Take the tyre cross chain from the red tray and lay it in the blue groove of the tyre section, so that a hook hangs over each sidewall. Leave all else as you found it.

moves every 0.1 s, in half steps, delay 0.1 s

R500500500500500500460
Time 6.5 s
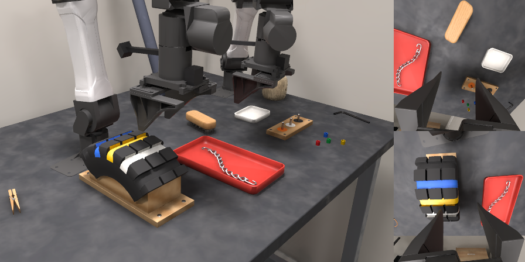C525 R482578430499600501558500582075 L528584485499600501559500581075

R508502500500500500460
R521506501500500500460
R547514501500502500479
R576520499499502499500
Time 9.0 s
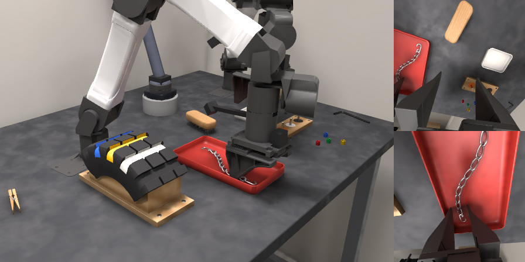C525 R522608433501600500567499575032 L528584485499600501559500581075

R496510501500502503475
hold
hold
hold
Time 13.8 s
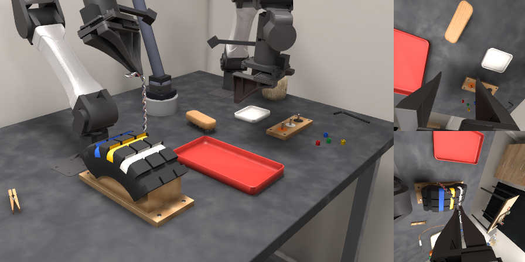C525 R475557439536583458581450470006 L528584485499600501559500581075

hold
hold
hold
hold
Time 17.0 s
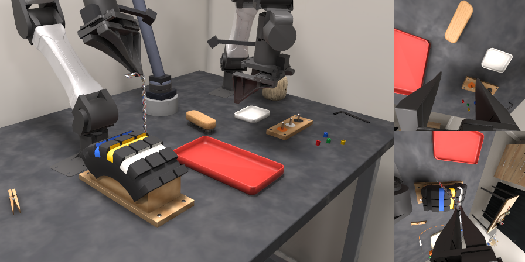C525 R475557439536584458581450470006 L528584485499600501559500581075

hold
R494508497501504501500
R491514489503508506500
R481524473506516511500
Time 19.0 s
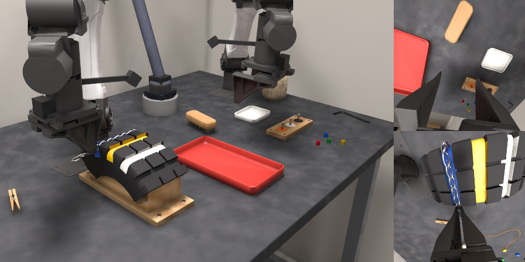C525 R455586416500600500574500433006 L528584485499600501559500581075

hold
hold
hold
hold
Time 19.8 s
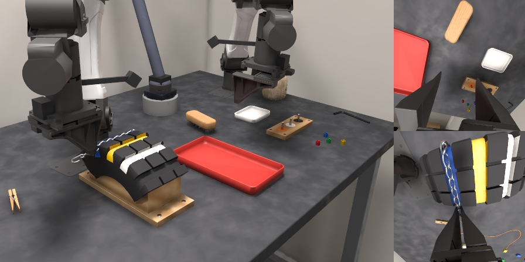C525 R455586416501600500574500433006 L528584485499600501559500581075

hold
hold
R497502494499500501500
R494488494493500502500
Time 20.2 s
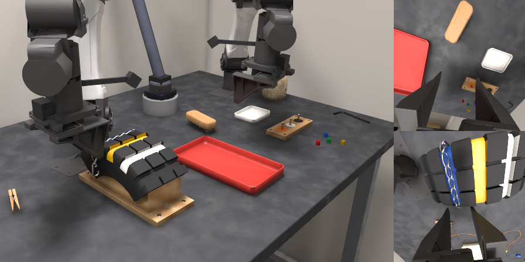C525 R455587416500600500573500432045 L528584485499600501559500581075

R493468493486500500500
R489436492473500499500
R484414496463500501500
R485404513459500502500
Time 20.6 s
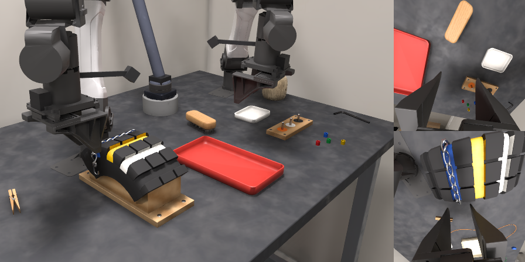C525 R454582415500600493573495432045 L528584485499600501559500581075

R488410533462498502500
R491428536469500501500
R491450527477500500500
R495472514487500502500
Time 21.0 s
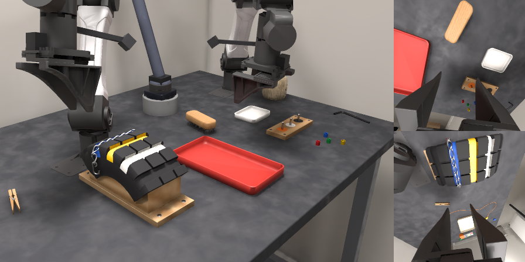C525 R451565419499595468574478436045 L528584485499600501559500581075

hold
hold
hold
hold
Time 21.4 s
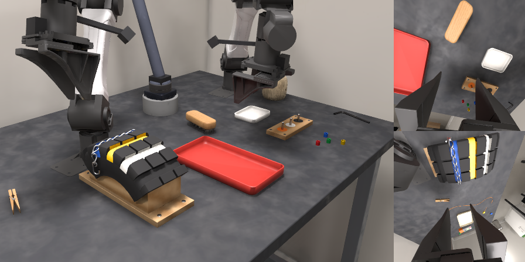C525 R451562420499593463574476437045 L528584485499600501559500581075

hold
hold
hold
hold
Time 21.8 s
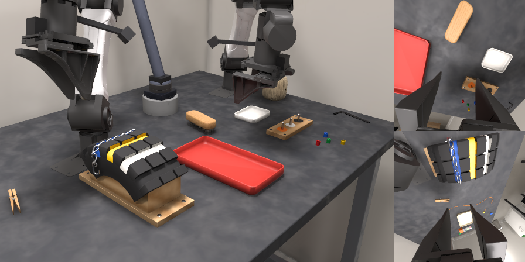C525 R451562420499593463574476437045 L528584485499600501559500581075

hold
hold
hold
hold
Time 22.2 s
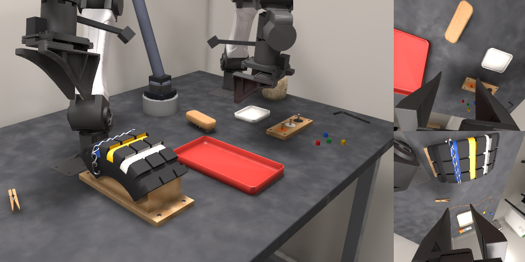C525 R451562420499593463574476437045 L528584485499600501559500581075

hold
hold
hold
hold
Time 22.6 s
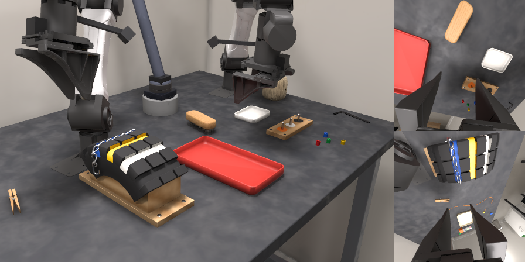C525 R451562420499593463574476437045 L528584485499600501559500581075

done
